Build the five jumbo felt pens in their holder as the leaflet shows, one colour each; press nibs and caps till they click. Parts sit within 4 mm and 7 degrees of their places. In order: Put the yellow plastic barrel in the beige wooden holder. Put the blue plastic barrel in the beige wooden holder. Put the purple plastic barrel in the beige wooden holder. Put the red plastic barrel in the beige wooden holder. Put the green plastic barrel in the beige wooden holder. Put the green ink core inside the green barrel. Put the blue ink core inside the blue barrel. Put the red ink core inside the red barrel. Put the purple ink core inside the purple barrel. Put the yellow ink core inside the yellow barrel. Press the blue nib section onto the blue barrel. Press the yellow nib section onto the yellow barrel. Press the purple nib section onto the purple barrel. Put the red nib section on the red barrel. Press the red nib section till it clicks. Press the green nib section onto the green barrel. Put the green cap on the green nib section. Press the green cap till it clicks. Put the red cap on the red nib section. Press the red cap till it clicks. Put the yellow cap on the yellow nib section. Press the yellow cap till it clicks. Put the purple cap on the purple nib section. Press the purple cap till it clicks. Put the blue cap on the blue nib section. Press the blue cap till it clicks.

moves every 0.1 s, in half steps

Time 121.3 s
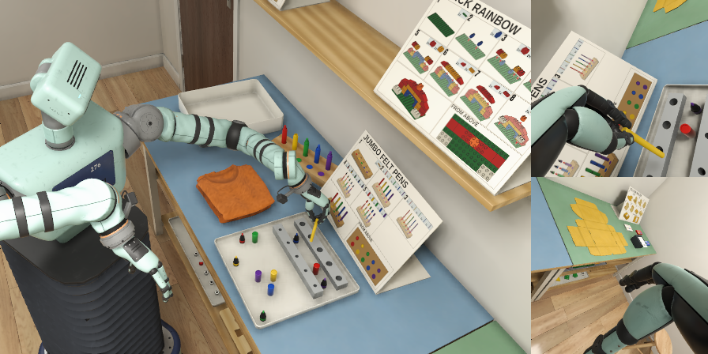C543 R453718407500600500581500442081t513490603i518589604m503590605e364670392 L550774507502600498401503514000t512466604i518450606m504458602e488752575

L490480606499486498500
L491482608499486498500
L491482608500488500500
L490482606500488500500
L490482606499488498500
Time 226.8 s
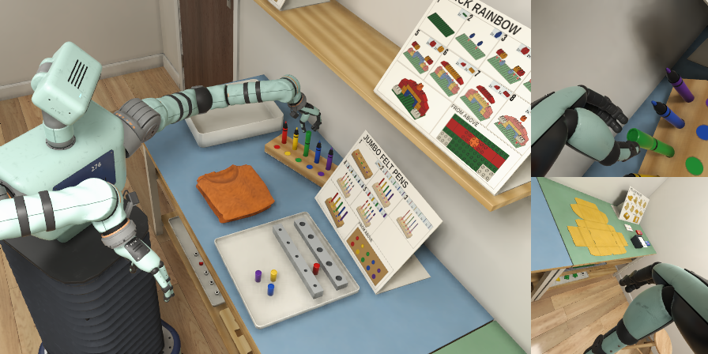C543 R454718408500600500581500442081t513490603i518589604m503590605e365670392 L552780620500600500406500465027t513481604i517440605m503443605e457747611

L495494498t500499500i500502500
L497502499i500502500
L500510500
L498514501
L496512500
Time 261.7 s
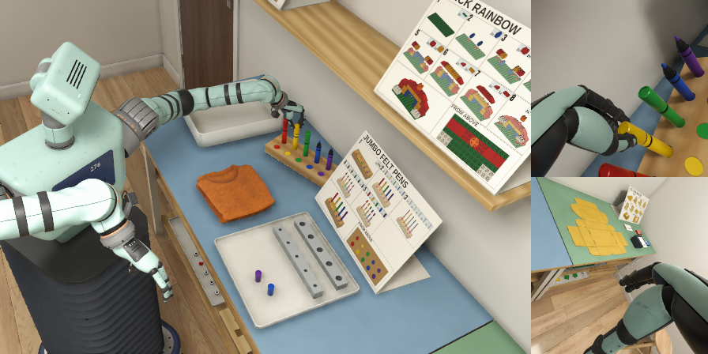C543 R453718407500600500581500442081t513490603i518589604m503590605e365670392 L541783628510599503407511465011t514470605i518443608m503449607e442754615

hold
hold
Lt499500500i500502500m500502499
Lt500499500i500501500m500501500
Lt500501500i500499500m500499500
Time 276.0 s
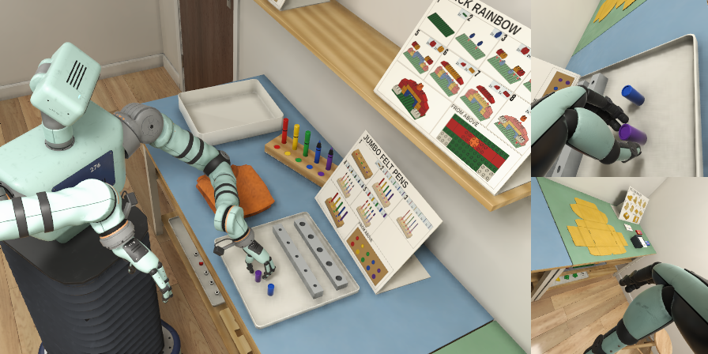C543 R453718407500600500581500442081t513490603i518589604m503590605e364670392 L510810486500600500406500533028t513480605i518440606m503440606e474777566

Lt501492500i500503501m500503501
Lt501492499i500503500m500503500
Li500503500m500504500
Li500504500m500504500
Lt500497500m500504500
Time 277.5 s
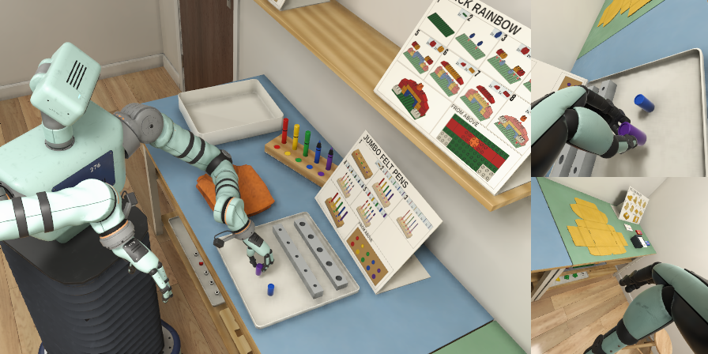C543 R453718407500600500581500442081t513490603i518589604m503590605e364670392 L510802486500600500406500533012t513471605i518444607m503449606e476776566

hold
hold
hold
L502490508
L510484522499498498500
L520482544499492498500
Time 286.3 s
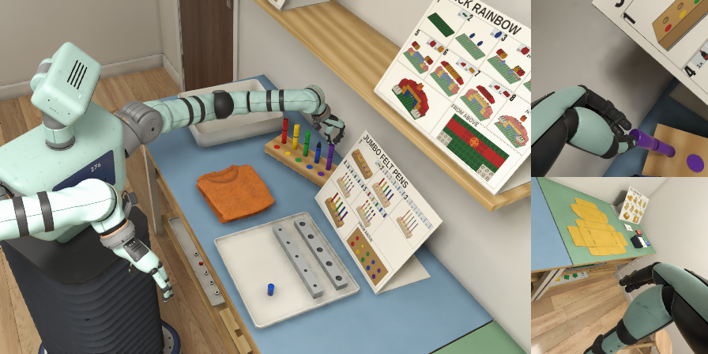C543 R453718407500600500581500442081t513490603i518589604m503590605e364670392 L571778602500600500404500473006t513470604i518452605m503452605e475743599

L497498499
Lt500501500m500499500
L497502499
L496506500
L496508500
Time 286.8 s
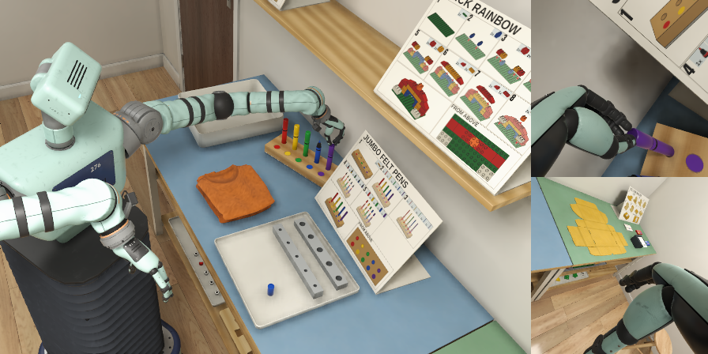C543 R453718407500600500581500442081t513490603i518589604m503590605e364670392 L571780602500600500404500473006t513470604i518452605m503452605e475743599

L497508499
L497512499i500499500
L497516499t500499501
L498516501
Lt500498500i500501500m500501500
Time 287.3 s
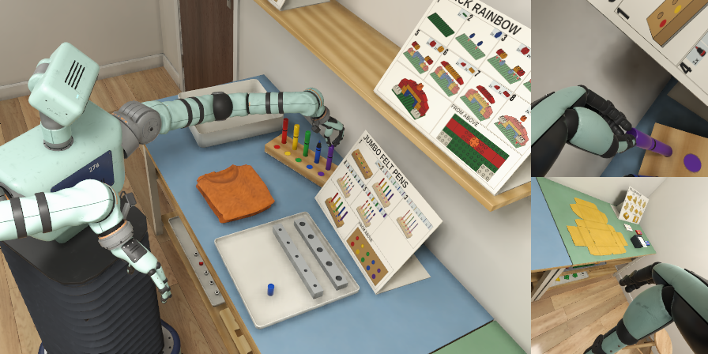C543 R453718407500600500581500442081t513490603i518589604m503590605e365670392 L571780601501600500404501473005t513470605i517452605m503452605e475744598

Lt501494498i500504499m500502499
Lt501495498i500504499
Lt500497499i500502500m500501500
L499508503t500498499i500501499m500499500
L497494504t500503500i500496500m500495501
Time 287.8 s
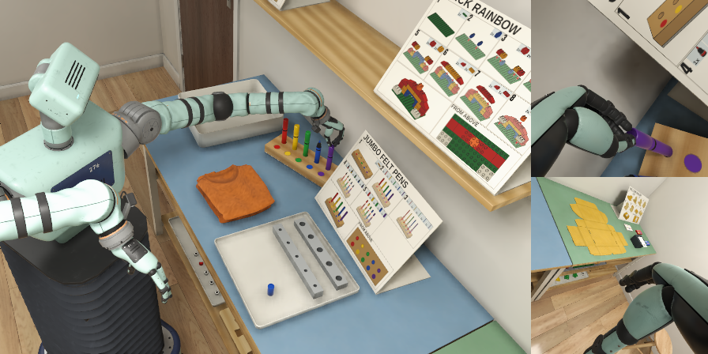C543 R453718407500600500581500442081t513490603i518589604m503590605e365670392 L571780602500600500404500473004t513469604i518453605m503453605e475744598

L497488504t500508500i500491500m500490500
L498488501t500510501i500490501m500490501
Lm500493500
hold
L495498498t500502500
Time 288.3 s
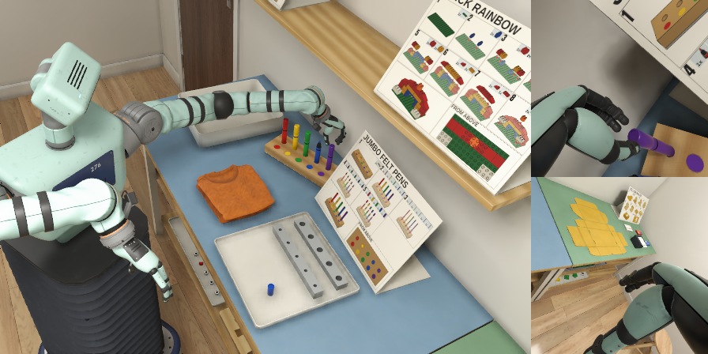C543 R453718407500600500581500442081t513490603i518589604m503590605e364670392 L571779602500600500404500473023t513478605i518443606m503442605e475743599

L497506499
L498512501
L497514499
L497508499
L497500499
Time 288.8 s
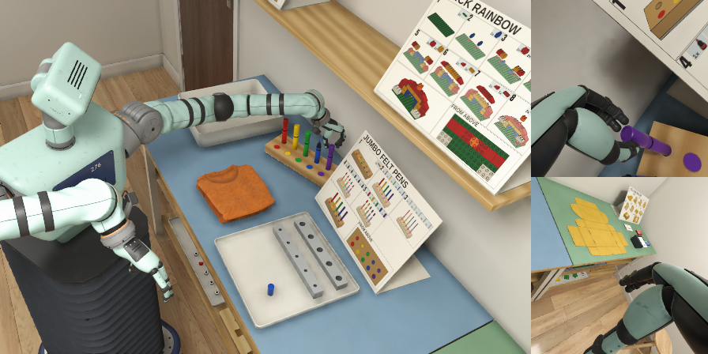C543 R453718407500600500581500442081t513490603i518589604m503590605e364670392 L572783602500600500404500473024t513479605i518442606m503442605e475745598

hold
hold
hold
Lt500494500i500506500m500505500
hold
Li500507500m500505500
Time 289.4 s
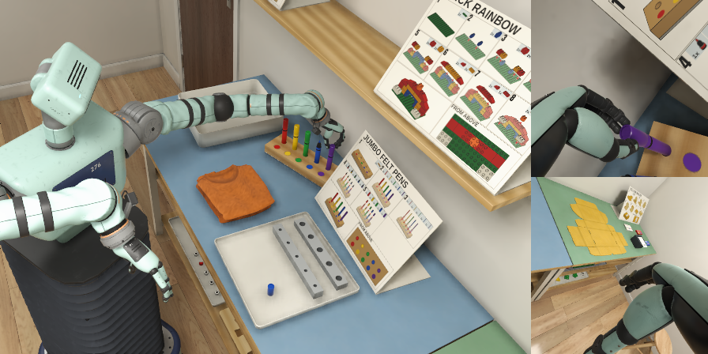C543 R453718407500600500581500442081t513490603i518589604m503590605e364670392 L572783602500600500404500473016t513475605i518447606m503446605e475745598

Li500502500
Lt501495498i500504498m500500499
Lt501490497i500507497m500501499
Lt501488496i499509497m500502499
hold
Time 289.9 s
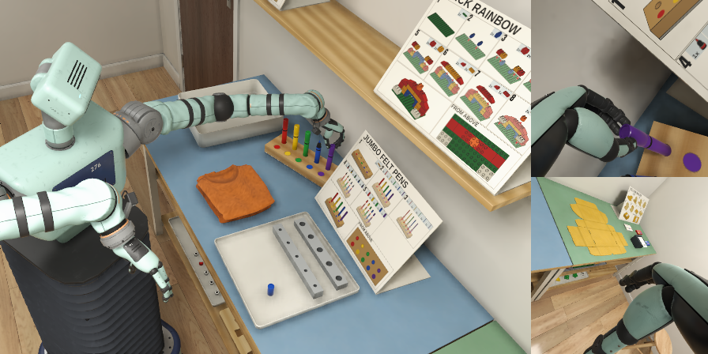C543 R453718407500600500581500442081t513490603i518589604m503590605e364670392 L572783602500600500404500473013t512473604i518447605m503448604e475745598

hold
Lt502490497i500510497
hold
hold
L496492500
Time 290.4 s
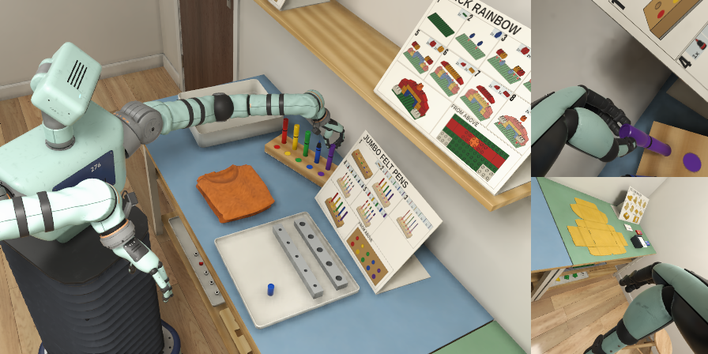C543 R453718407500600500581500442081t513490603i518589604m503590605e364670392 L571783602500600500404500473012t512473604i518447606m503449604e475745598

L496486500
L497486499
hold
hold
hold
L497500499t502495499i499505499
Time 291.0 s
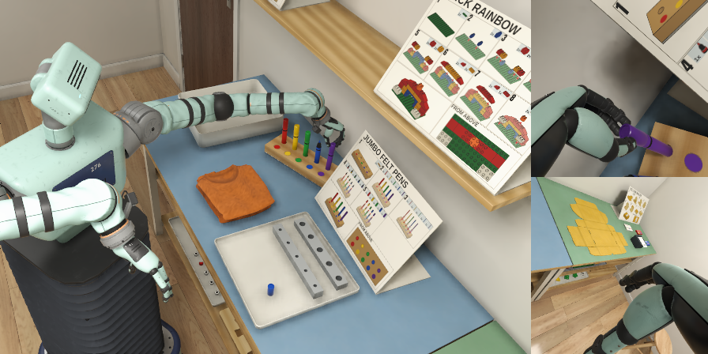C543 R453718407500600500581500442081t513490603i518589604m503590605e364670392 L572781602500600500404500473012t512473604i518447606m503449604e475744598

L496506500t500501500i500501500
L496504500i500499500m500499500
Lt500502500i500499500m500498500
Lt500502500i500498500m500497500
L496492497t500502500i500497500m500496500
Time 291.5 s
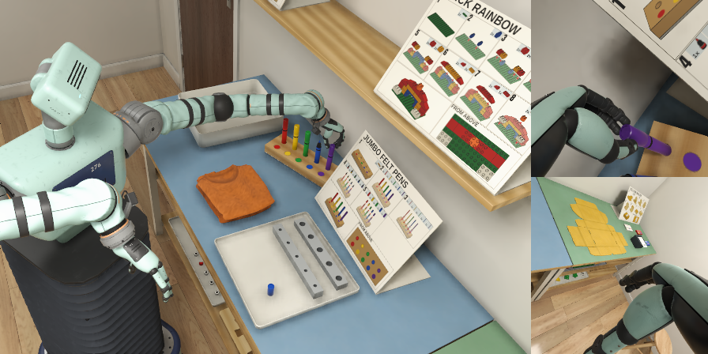C543 R453718407500600500581500442081t513490603i518589604m503590605e364670392 L571783602500600500404500473017t512476604i518445606m503447604e475745598

L497478499t500507500i500492499m500492500
L495464496t501506500i500493499m500493501
L488456479500502500500t501505500
L479458459500504500500i499499500
L471480436500508500500m500499500
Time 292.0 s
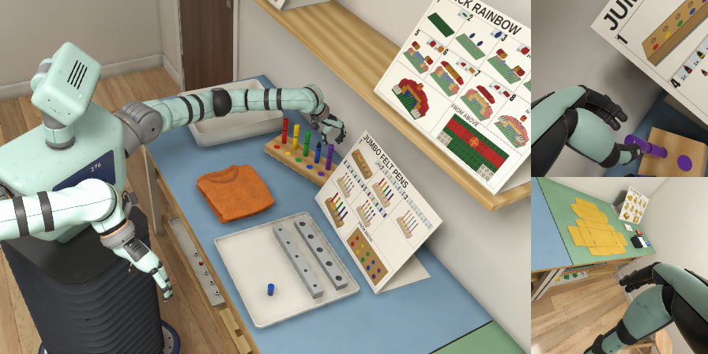C543 R453718407500600500581500442081t513490603i518589604m503590605e364670392 L569774595500600500403500475031t513482604i518438605m503439605e474742601

L464504419500512500500t500501500m500499500
L462514411498514501500
L462518407498514501500
L460518403498514501500
L460518403498514501500
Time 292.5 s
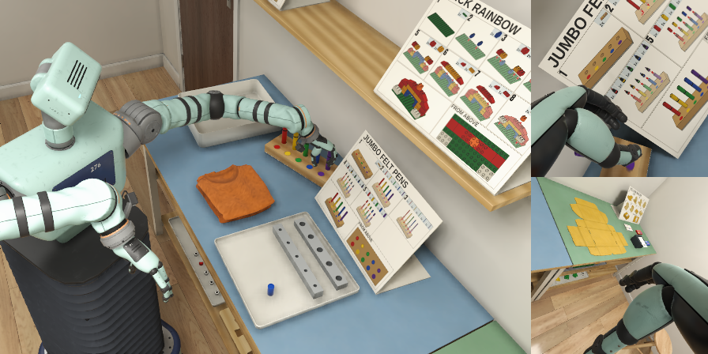C543 R453718407500600500581500442081t513490603i518589604m503590605e365670392 L559779570500600501401501488032t512483604i517438605m503439605e470746602

L459518406498514501500
L459518406498514501500e508524482
L461518405498514501500e511528475
L460518403498514501500e516526471
L460516403498512501500e517526468
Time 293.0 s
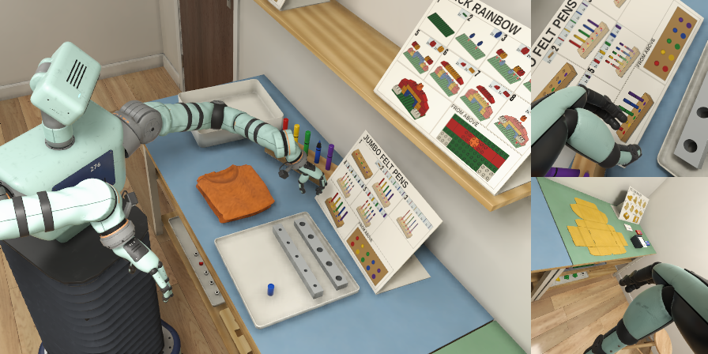C543 R453718407500600500581500442081t513490603i518589604m503590605e365670392 L548785544500600501400500500032t512483604i517438605m503439605e473752597

L461516405498512501500
L462516407498514501500
L460516408500514500500
L460516408500514500500
L461516405498514501500
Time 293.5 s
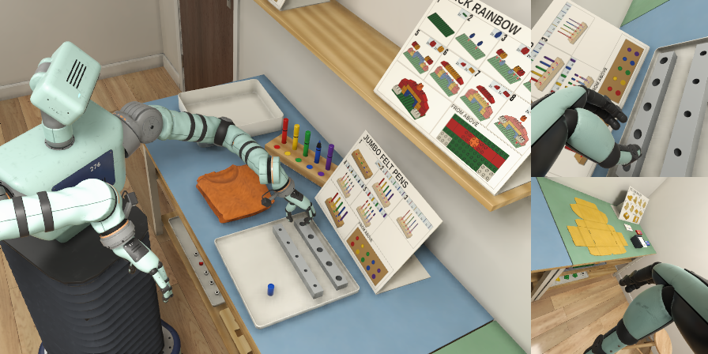C543 R453718407500600500581500442081t513490603i518589604m503590605e365670392 L538791517500600501401500513032t512483604i517438605m503439605e478759586

L462516407497512499500
L460518408497512499500
L460516408500514500500
L462516407500514500500
L462516407498514501500
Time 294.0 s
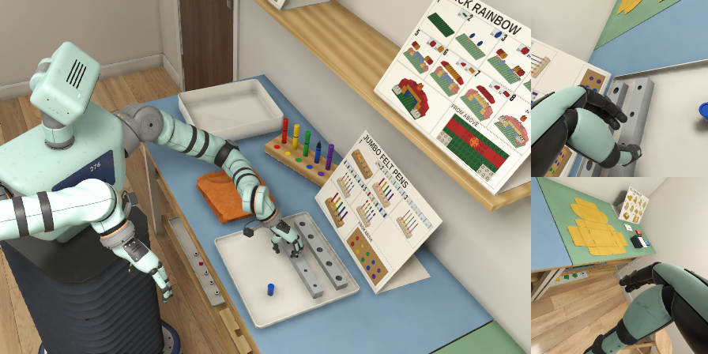C543 R453718407500600500581500442081t513490603i518589604m503590605e365669392 L529796493500600501403500524032t512483604i517438605m503439605e481768568

L463516413498514501500
L467516424499512498500
L473518439499510498500
L481520458
L489522476
